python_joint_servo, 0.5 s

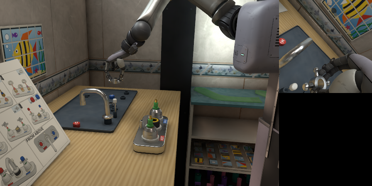R joints 136 35 25 115 67 48 -73, 518 -184 162, 0 0 -100, 92 -40 0, 24, tips 13 20 104, 20 57 105, 6 56 105, -9 36 47. Torso joints 825. Base. Camera 544 784 396, -12 -95 -29, -99 12 1
arm.servo_j([2.381, 0.606, 0.439, 2.015, 1.164, 0.842, -1.280])
arm.gripper.move(0.024)
arm.move_thumb(0.013, 0.020, 0.104)
arm.move_index(0.020, 0.057, 0.105)
arm.move_middle(0.006, 0.056, 0.105)
arm.move_ring(-0.009, 0.036, 0.047)
torso.move(0.825)
base.move(0.000, 0.000, 0.000)

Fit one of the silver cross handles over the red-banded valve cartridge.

arm.servo_j([2.362, 0.485, 0.585, 2.181, 1.037, 0.750, -1.311])
arm.gripper.move(0.009)
arm.move_thumb(0.016, 0.041, 0.098)
arm.move_index(0.019, 0.047, 0.102)
arm.move_middle(0.005, 0.048, 0.102)
